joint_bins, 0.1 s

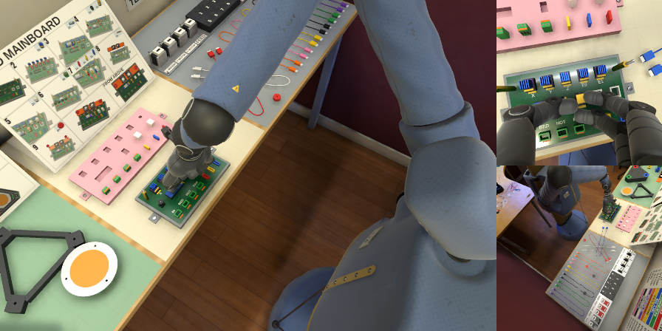R joints 137 12 -117 123 -63 17 -61, 622 25 771, 26 -10 -96, -22 -98 4, 0, tips 0 -14 158, 15 15 161, -15 3 156. Torso joints 319. Base. Camera 233 352 1618, 27 -44 -85, -83 -56 3

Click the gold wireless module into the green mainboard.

128 128 128 128 128 128 128 12 128 127 128 128 130 128 128 130 128 128 128 128 128
